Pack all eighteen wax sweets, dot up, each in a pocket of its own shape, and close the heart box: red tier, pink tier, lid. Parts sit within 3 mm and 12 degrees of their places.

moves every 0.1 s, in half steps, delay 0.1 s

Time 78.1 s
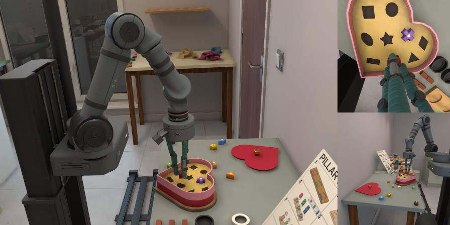C522 R501649480501600500599499489022e470527467

R497506494
hold
hold
R501510501500494500500
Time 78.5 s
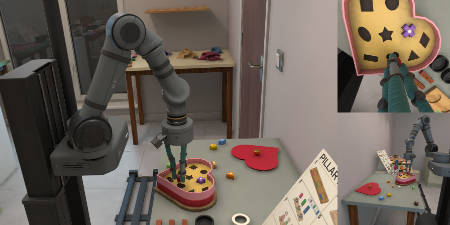C522 R500649480500600500599500490022e470527467

R501522501500488500500
R500524500
R500522500e510514505
R500520500e506512503
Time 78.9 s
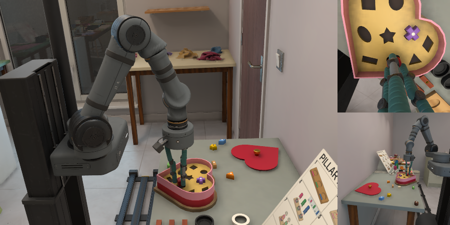C522 R500654480500600500600500495022e473529469

R500516500500498500500
R500510500
R500504500500500500500
hold
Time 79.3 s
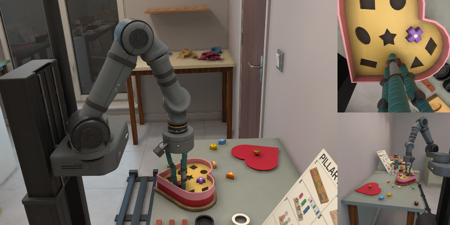C522 R501657480500600500600500496022e475531469

hold
hold
R500500500500500500510
R500500500500500500508
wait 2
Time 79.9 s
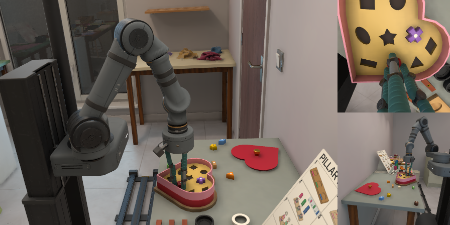C522 R501657480500600500600500496030e475531469

R500496500
R500474500
R500454508
R497456544
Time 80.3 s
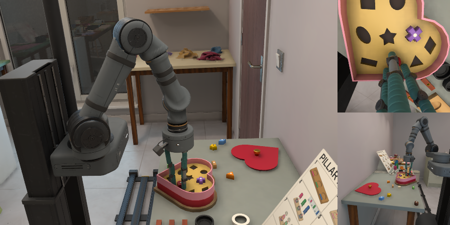C522 R501653480500600500600500495030e471528468

R493470583500502500500
R492486606
R494494613499502501504
R492500612501504501500
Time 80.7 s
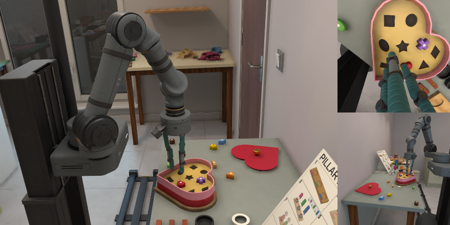C522 R499647498501600499600499494030e471527478

R491504613
R491506613501502501500
R492508612501502501500e515524568
R494510613e512526568
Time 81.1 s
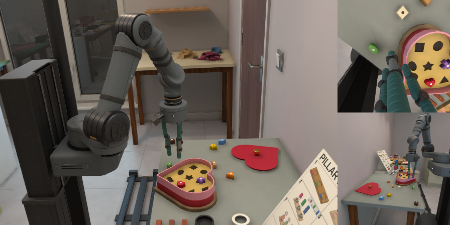C522 R498648523500600499600500492034e475531494

R491510610503502500500e512528571
R492512612
R494516610501502499500
R494520607501502499500
